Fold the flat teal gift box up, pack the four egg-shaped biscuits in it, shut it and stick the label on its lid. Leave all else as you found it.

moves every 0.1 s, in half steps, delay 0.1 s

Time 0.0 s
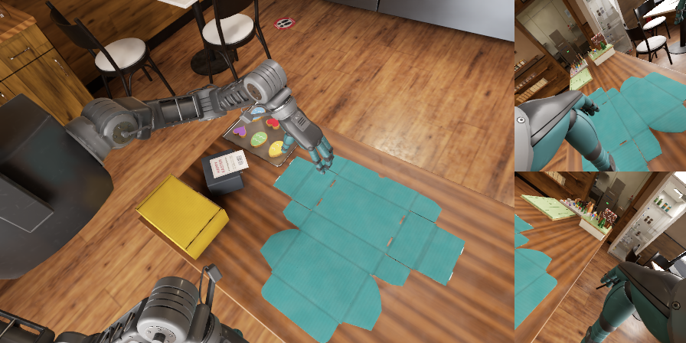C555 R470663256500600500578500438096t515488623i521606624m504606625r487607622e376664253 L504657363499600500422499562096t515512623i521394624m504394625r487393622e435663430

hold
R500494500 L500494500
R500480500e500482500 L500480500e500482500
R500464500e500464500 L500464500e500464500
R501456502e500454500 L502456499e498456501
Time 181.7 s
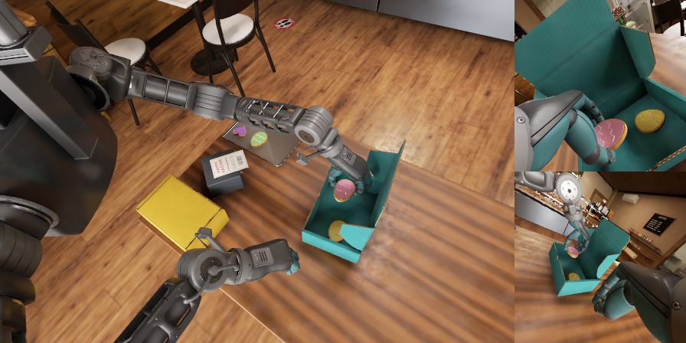C555 R487671302520598508594478527000t514542623i522551625m504550625r488551622e401612219 L536685354501600499412502547048t517491624i521427625m504429625r488434622e441652419

hold
L499500503
L502506499500500500500t499491500i499506499
L502534499
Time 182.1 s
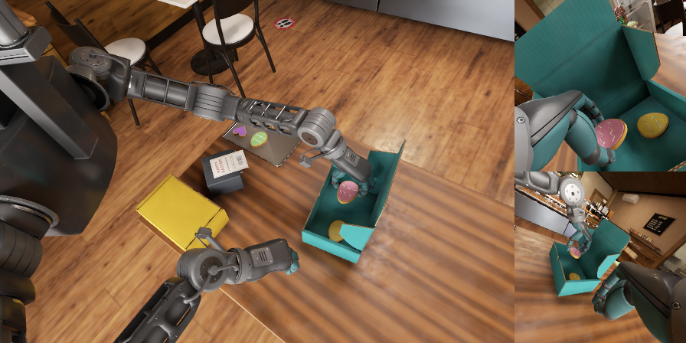C555 R487671303520598508594478527000t514542623i522551625m504550625r488551622e401612219 L536686354502600499412502547048t517491624i521427625m504429625r488434622e441652418

L500568500
L498586501
L500584500
L502566499
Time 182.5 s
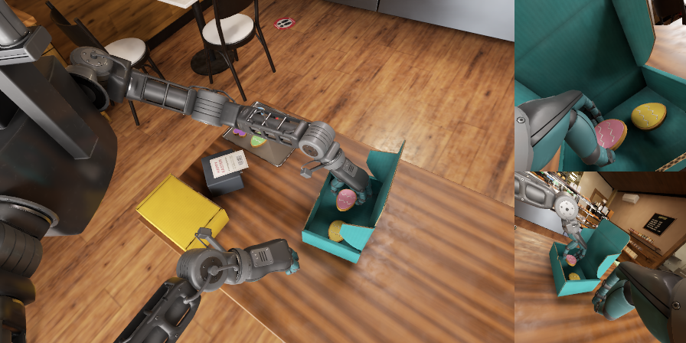C555 R487671303520598508594478527000t514542623i522551625m504550625r488551622e401612219 L536701354501600499412502547048t516491624i520427625m504429625r488434622e439656416

L501546497
L500524500
hold
hold
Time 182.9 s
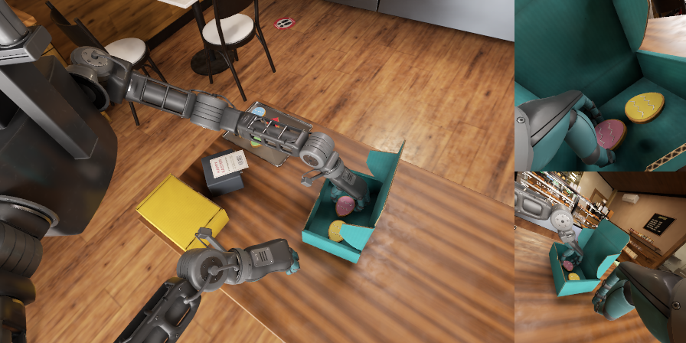C555 R487671303520598508594478527000t514542623i522551625m504550625r488551622e401612219 L536707354502600499412502547049t516492624i520427625m504429625r488434622e438657415

hold
Lt500492500i500504500m500502500
L498506501t500497500i500501500m500501500
Lt500501500i500499500m500499500r500499500
Lt500503500i500497500m500497500r500496500
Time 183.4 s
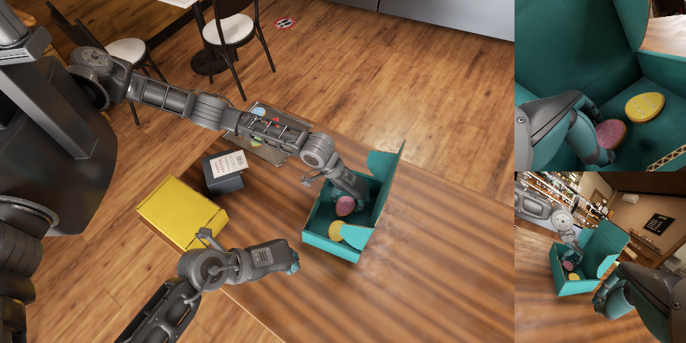C555 R487671303520598508594478527000t514542623i522551625m504550625r488551622e401612219 L536707354501600499412502547050t516492624i521426626m503428626r488434622e438657415

Lt500505500i500495500m500495500r500494500
Lt499508500i500487500m500486500r500481500
Li500490500
hold
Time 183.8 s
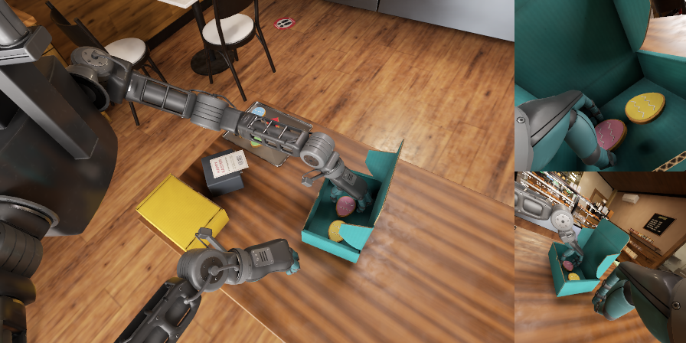C555 R487671303520598508594478527000t514542623i522551625m504550625r488551622e401612219 L536707353502600499412502547067t516498624i521415626m503416626r488417622e438657415

L497502504t499503500m501498500
L497482504
L496454505t498501500
L491422509500502500500t499496500e508486532
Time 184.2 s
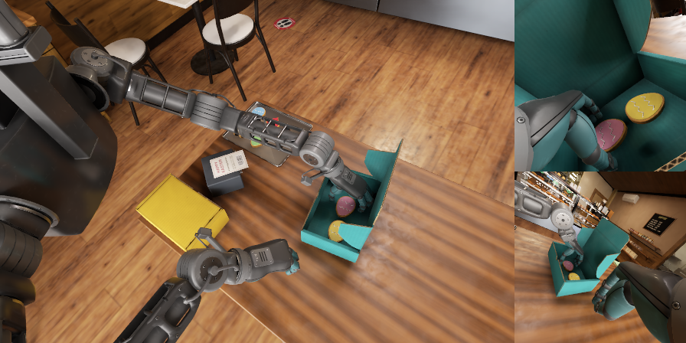C555 R486671303520598508594479527000t514542623i522551625m504550625r488551622e401612219 L536703354501600499412502547072t515501624i521414626m504414626r488414622e438657416

L484406520500504500500t500492500
L468408538500504500500
L451422552500504500500
L438444566500506500500
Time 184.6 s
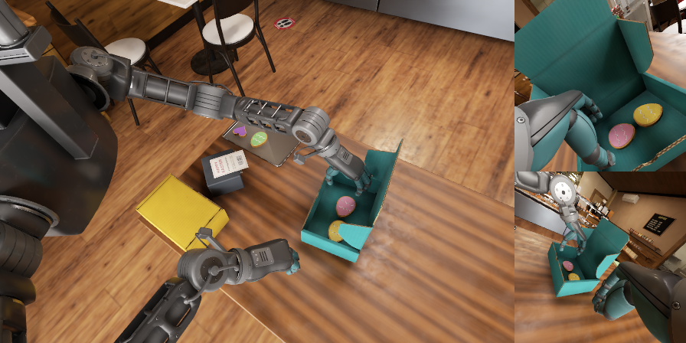C555 R487671303520598508594478527000t514542623i522551625m504550625r488551622e401612219 L530684361502600499413502549064t515493624i521414626m504414626r488414622e438656428

L433460573501506502500
L429474578501506502500
L427482579
L426492582499504503500
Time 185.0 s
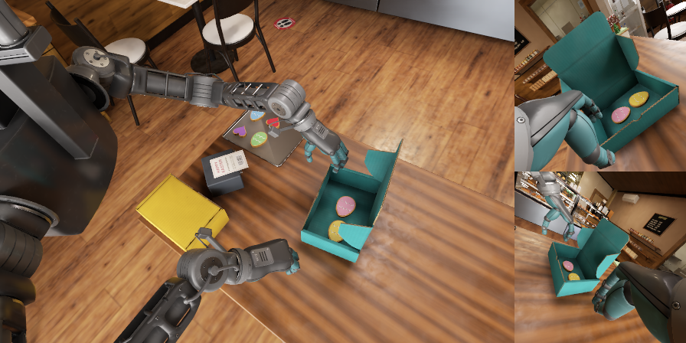C555 R487671303520598508594478527000t514542623i522551625m504550625r488551622e401612219 L515678377502600499415502553064t515493624i521414626m504414626r488414622e429660446

L426498582501506502500
L426506582501506502500
L425510580501506502500
L425516580
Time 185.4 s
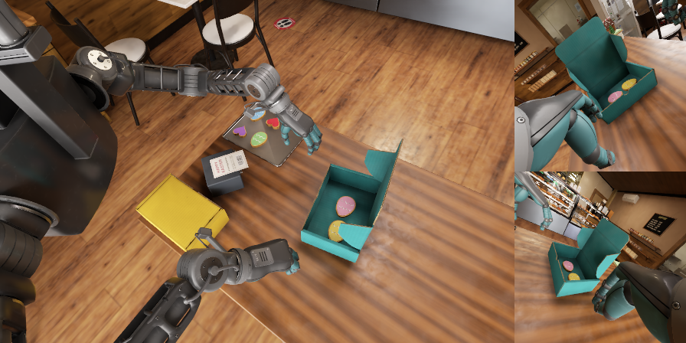C555 R487671303520598508594478527000t514542623i522551625m504550625r488551622e401612219 L499678394502600499417502556064t515493624i521414626m504414626r488414622e415661464

L427518579500504500500
L427524579500506500500
L429528578499506503500
L430534577499506503500
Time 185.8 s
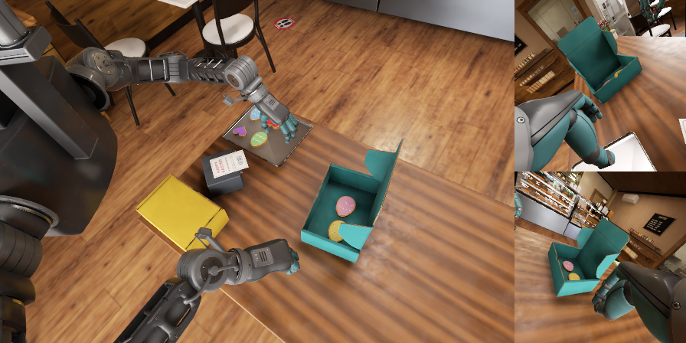C555 R487671303520598508594478527000t514542623i522551625m504550625r488551622e401612219 L484683410502600499419502559064t515493624i521414626m504414626r488414622e395656480

L433538573500506500500e408424569
L436550567
L447558557501504502500
L470542532
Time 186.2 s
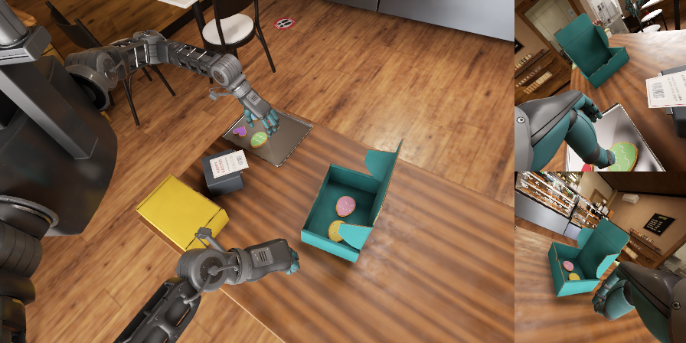C555 R487671303520598508594478527000t514542623i522551625m504550625r488551622e401612219 L471693425502600499421502561064t515493624i521414626m504414626r488414622e378640492

L491516512
hold
hold
hold
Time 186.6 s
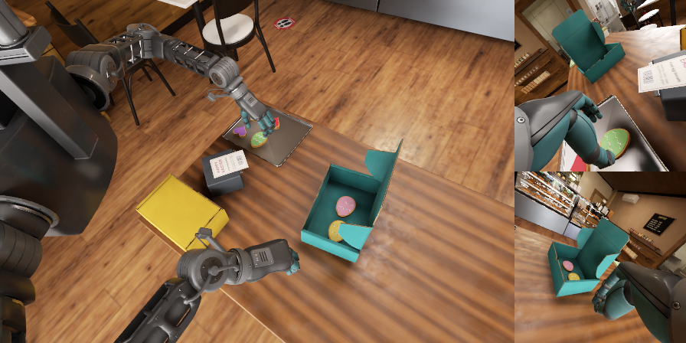C555 R487671303520598508594478527000t514542623i522551625m504550625r488551622e401612219 L470695426501600499421502562064t515493624i521414626m504414626r488414622e377638493

hold
L500502500
hold
L499502503
hold
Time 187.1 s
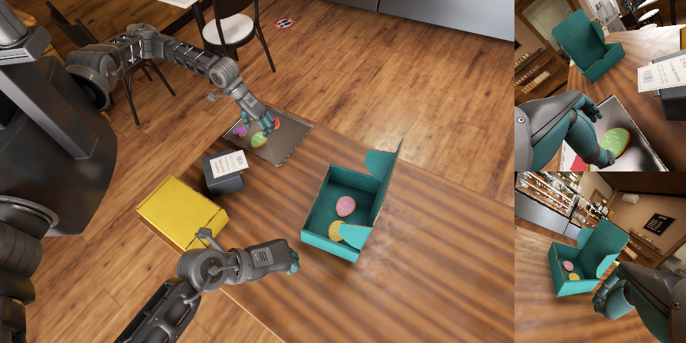C555 R487671303520598508594478527000t514542623i522551625m504550625r488551622e401612219 L470695426501600499421501562064t515493624i521414626m504414626r488414622e377638493

L500500500
hold
L499518503500494500500
L499552507500484500500
L498568508500482500500
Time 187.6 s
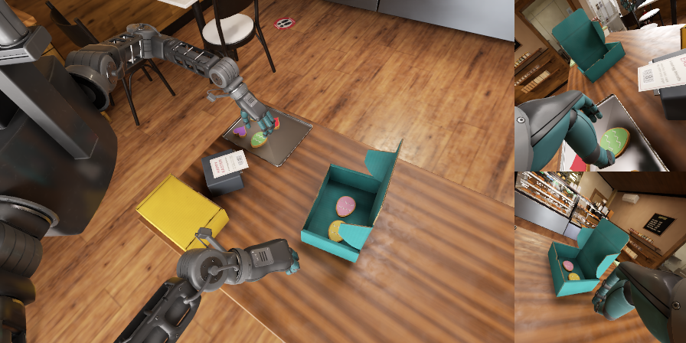C555 R487671303520598508594478527000t514542623i522551625m504550625r488551622e401612219 L470697427501600499419502559064t515493624i521414626m504414626r488414622e376641492

L497558504500488500500
L501534502
L503514501
hold
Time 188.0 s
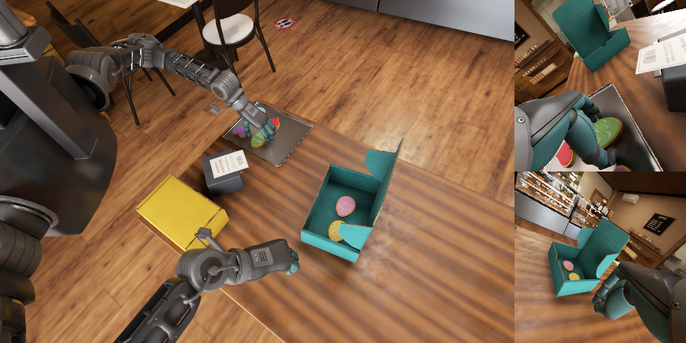C555 R487671303520598508594478527000t514542623i522551625m504550625r488551622e401612219 L470707428501600499415501553066t516495624i521414626m504414626r488414622e374646490

Lt499497501
hold
Lt499494500i500503500m500505500r500505500
Lt499496500
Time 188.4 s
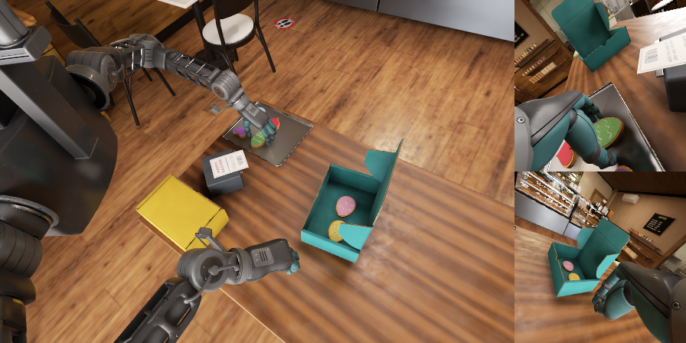C555 R487671303520598508594478527000t514542623i522551625m504550625r488551622e401612219 L470707428501600500415501553065t516495625i521415626m504415626r488415622e375646490

Li500503500m500505500r500505500
Lt499495500i500504500m500505500r500505500
Li500504500m500505500r500505500
Li500504500m500505500r500505500
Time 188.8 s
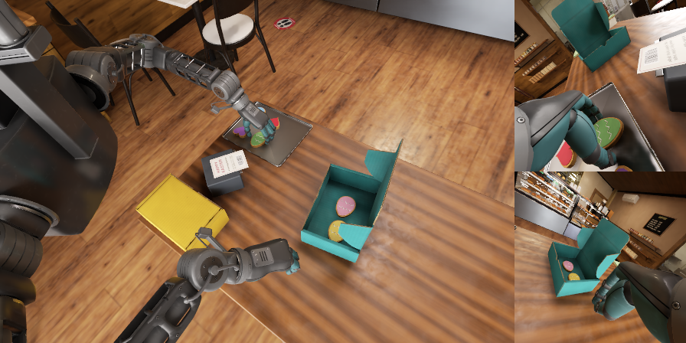C555 R487671303520598508594478527000t514542623i522551625m504550625r488551622e401612219 L470707428501600500415501553060t516495624i520419626m504421625r488422622e375646490

Lt499494500i501505500m500505500r500505500
Lm500505500r500505500
Li500505500m500505500r500505500
Lt499499500i500506500m500505500r500505500
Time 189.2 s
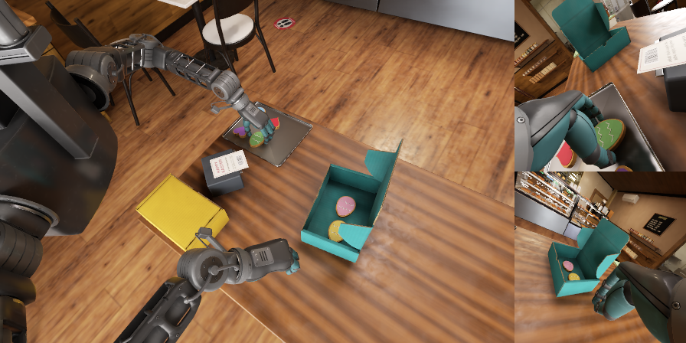C555 R487671303520598508594478527000t514542623i522551625m504550625r488551622e401612219 L470707428501600499415501553054t516493624i521422626m504427626r488428622e375646490

L496510500i500506500m500502500r500505500
Li500507499m500500499r500505500
Li500507499r500505500
Li500506500r500505500
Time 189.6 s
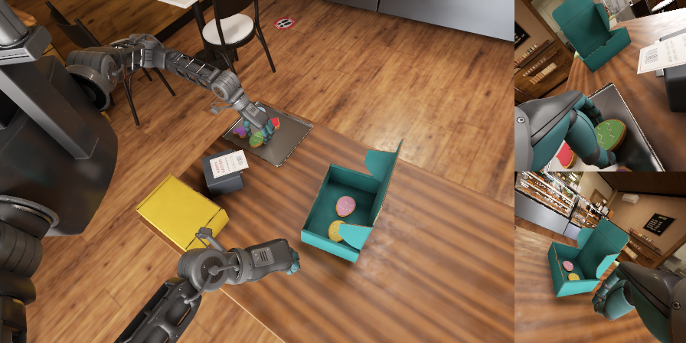C555 R487671303520598508594478527000t514542623i522551625m504550625r488551622e401612219 L470707428501600499415501553051t516493624i521428625m504427625r488434622e374646490

Lt499494500i500502500m500502500r500499500
Lt500489500i500504499m500503500
L496496500
L496470500t500489500i500506499m500503500r499500500
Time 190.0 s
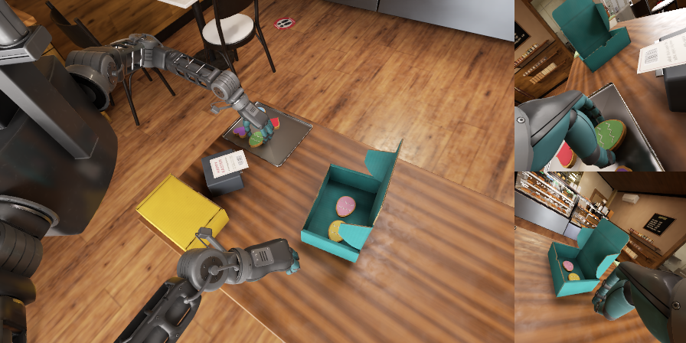C555 R487671303520598508594478527000t514542623i522551625m504550625r488551622e401612219 L469707428501600499415501553049t516492624i521428626m504428625r488434622e374645490

L507442487
L524428464
L540434439499498498500
L548450421
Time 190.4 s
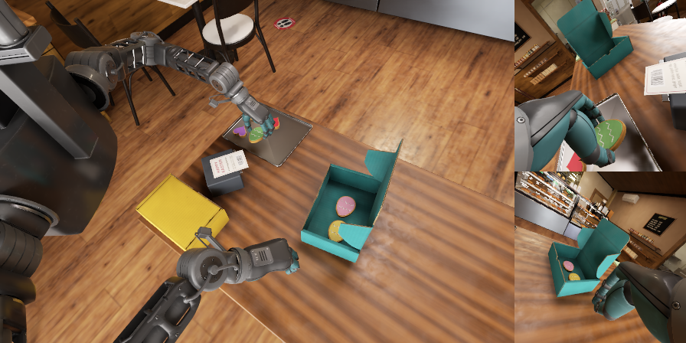C555 R487671303520598508594478527000t514542623i522551625m504550625r488551622e401612219 L474694421502600499415502553049t516492624i522428626m504428626r487434622e380648489

L550466413500498500500
L553472409500498500500
L555476408500496500500
L555482408
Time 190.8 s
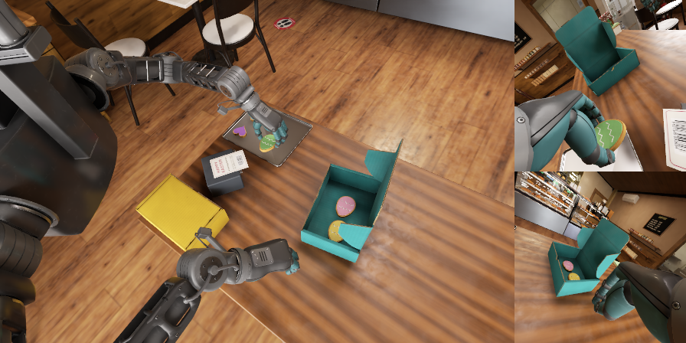C555 R487671303520598508594478527000t514542623i522551625m504550625r488551622e401612219 L485687402501600499414501551049t516492624i522428626m504428626r487434622e398662474

L555486408
L554488411499498498500
L556490410
L555492408500498500500
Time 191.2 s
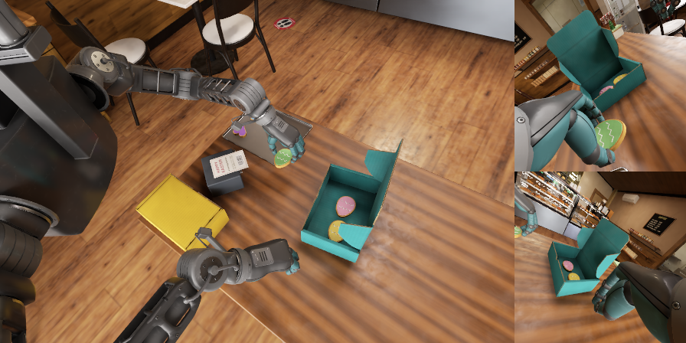C555 R487671303520598508594478527000t514542623i522551625m504550625r488551622e401612219 L496685383501600499413502550049t516492624i522428626m504428626r487434622e415667457

L555494408500498500500
L555496408499496498500
L555498408t501490500i499506499m500504499
L555498408
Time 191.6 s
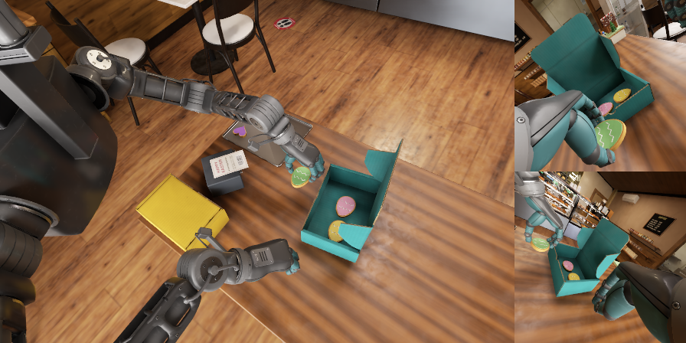C555 R487671303520598508594478527000t514542623i522551625m504550625r488551622e401612219 L508684363501600499412501548049t516492624i521428626m504428626r487434622e427666439

L555500408500498500500
L556502410
L556506410499496498500
L555508408
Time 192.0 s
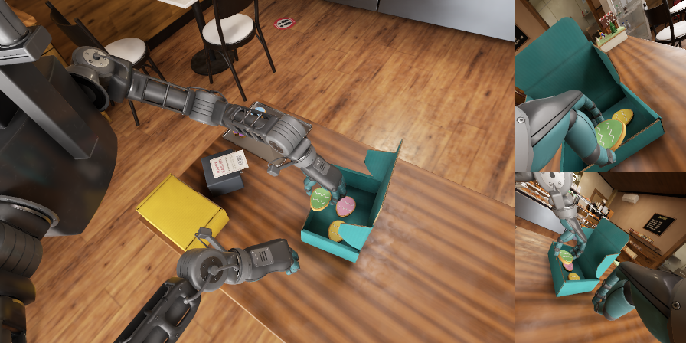C555 R487671303520598508594478527000t514542623i522551625m504550625r488551622e401612219 L519684344501600500412501547049t516492624i521428626m504428626r487434622e436660419

L541508430
L519504464
L504504495
L500502504
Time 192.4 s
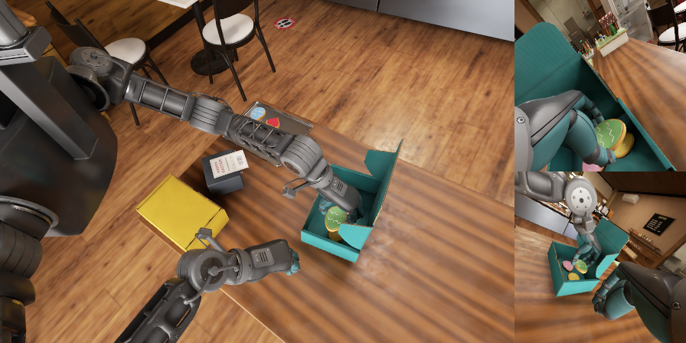C555 R487671303520598508594478527000t514542623i522551625m504550625r488551622e401612219 L524685335502600500411502546049t516492624i521428626m504428626r487434622e439655409

hold
L502516499
L500544500
L497568499
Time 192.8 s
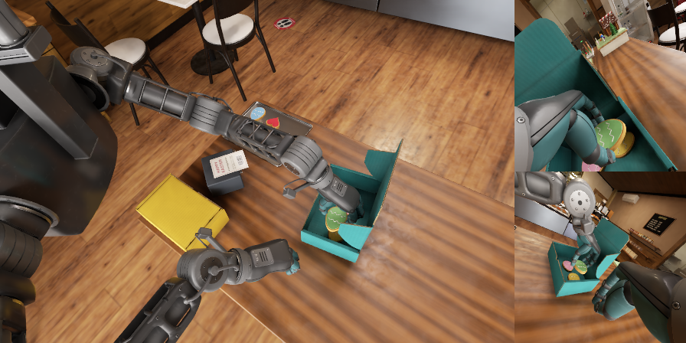C555 R487671303520598508594478527000t514542623i522551625m504550625r488551622e401612219 L525689335502600499411502546049t516492624i521428626m504428626r487434622e438656409

L496574497
L498564496
L499550498
L500532500
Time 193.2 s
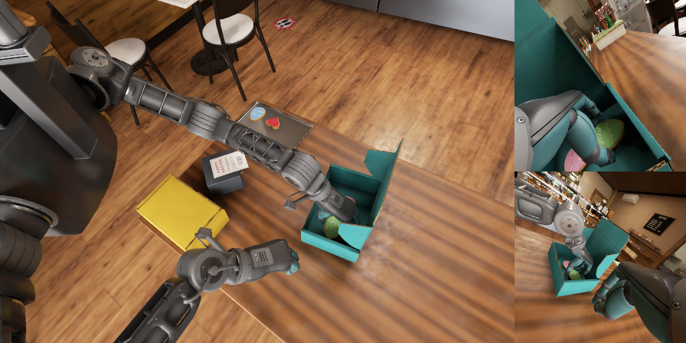C555 R487671303520598508594478527000t514542623i522551625m504550625r488551622e401612219 L524703334502600499411502546049t516492624i521428626m504428626r487434622e436660408

L500516500
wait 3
Lt500495500i500502500m500502499
Lt501500500i500501500m500501500
Lt500502500i500498500m500498500r500498500
Lt500504500i500495500m500495500r500495500
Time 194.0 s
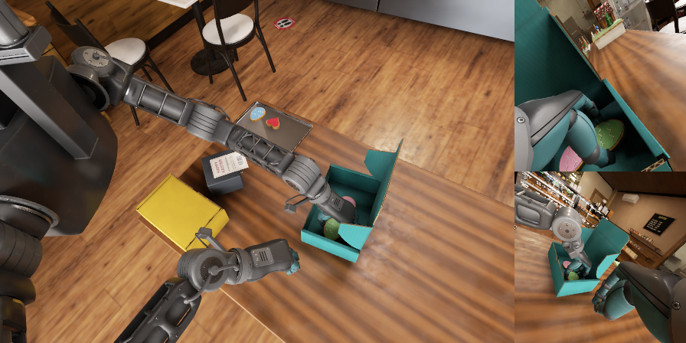C555 R487671303520598508594478527000t514542623i522551625m504550625r488551622e401612219 L524704334502600499412503547050t516494624i521428626m504429625r487434622e435660408

Lt500507500i500484500m500486500r500485500
Lt499505500i500482500m500484500
Lt499499500i500483499m500485499r500487500
Lt499493500i500496500m500488500r501492500
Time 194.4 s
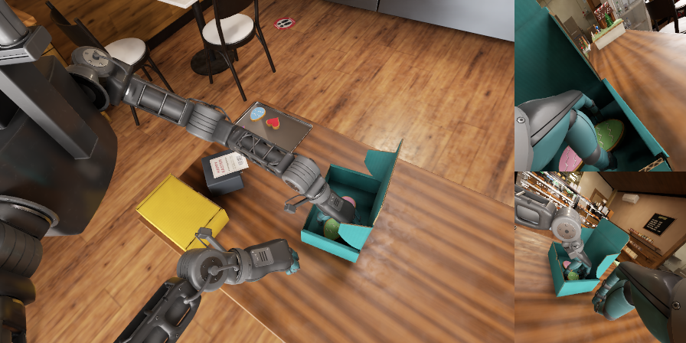C555 R487671303520598508594478527000t514542623i522551625m504550625r488551622e401612219 L524704334502600499412503547071t516500624i521412626m504416625r487420622e435661408

Li500503500m500498500
Lm500504501
Li500503500
Lm500503500
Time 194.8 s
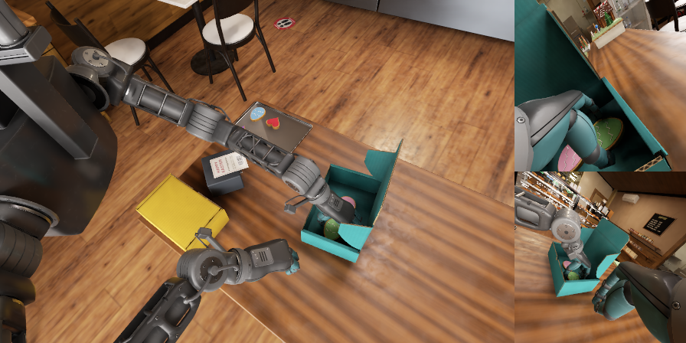C555 R487671303520598508594478527000t514542623i522551625m504550625r488551622e401612219 L524705334502600499411502546066t515493624i521413625m504412625r488414622e435661408

L500486500
L500464500m500501500
L495438512
L489420529
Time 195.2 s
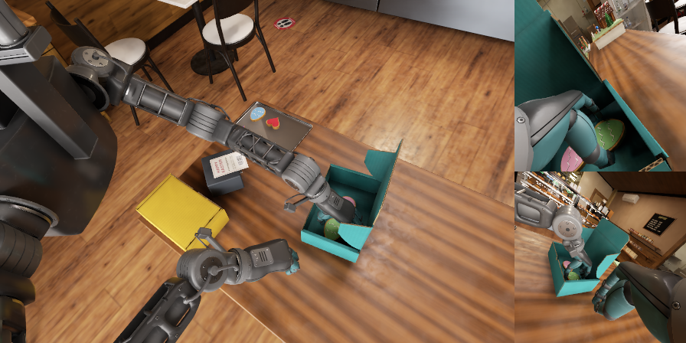C555 R487671303520598508594478527000t514542623i522551625m504550625r488551622e401612219 L524700334502600499411502546064t515493624i521414625m504413625r488414622e436660409

L478422555e503500560
L469440576e494508576
L460460590
L456474595
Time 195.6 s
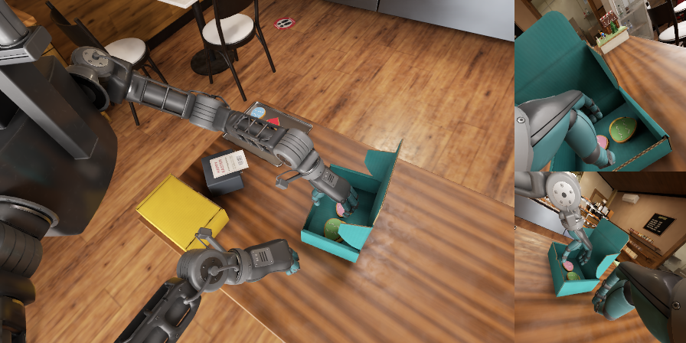C555 R487671303520598508594478527000t514542623i522551625m504550625r488551622e401612219 L519685347503600499411503546064t515493624i521414625m504414625r488414622e435661424

L457484596
L458490598501502502500
L456494599
L456498599
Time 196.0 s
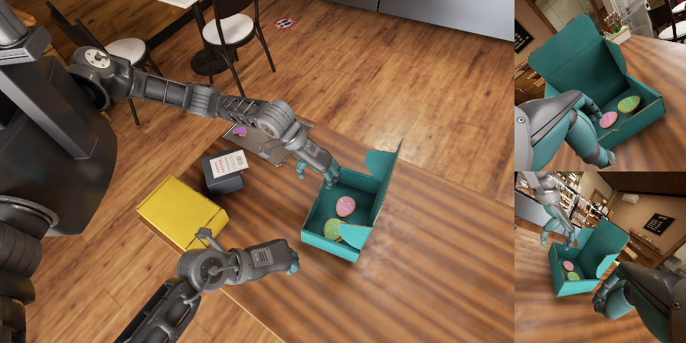C555 R487671303520598508594478527000t514542623i522551625m504550625r488551622e401612219 L510682367502600499412502547064t515493624i521414625m504414625r488414622e426665442

L456500599
L457502596
L457504596
L458508598
